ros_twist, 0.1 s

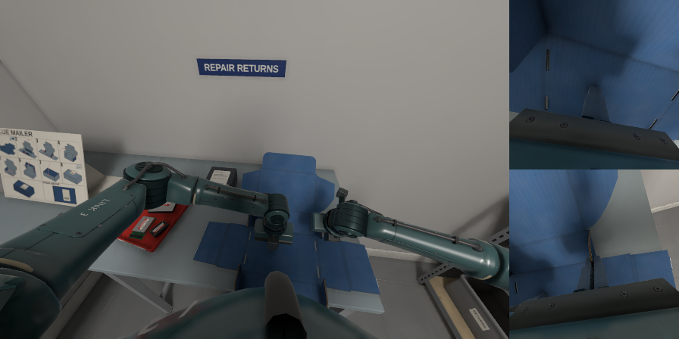R 442 -171 72, 45 0 -89, -2 -100 -2, 3. L 384 -16 15, 0 -1 -100, -2 -100 1, 0. Base. Head 7 40. Camera 112 10 579, 76 9 -64, 12 -99 0

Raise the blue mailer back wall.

right_twist: {linear: {x: -0.062, y: -0.003, z: -0.047}, angular: {x: 0.00, y: 0.00, z: 0.00}}
right_gripper: {position: 0.003}
left_twist: {linear: {x: 0.000, y: 0.000, z: 0.000}, angular: {x: 0.00, y: 0.00, z: 0.00}}
left_gripper: {position: 0.000}
cmd_vel: {linear: {x: 0.000, y: 0.000}, angular: {z: 0.00}}
head: {pan: 0.00, tilt: 0.00}
